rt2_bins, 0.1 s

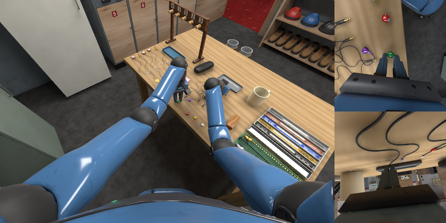R 711 -364 31, 47 -62 -62, 80 60 0, 4. L 630 -67 31, -9 -3 -100, -27 96 -1, 20. Camera 103 -1 685, 56 -1 -83, -1 -100 0

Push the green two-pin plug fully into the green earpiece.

0 121 137 135 126 127 146 255 130 120 143 126 122 146 255
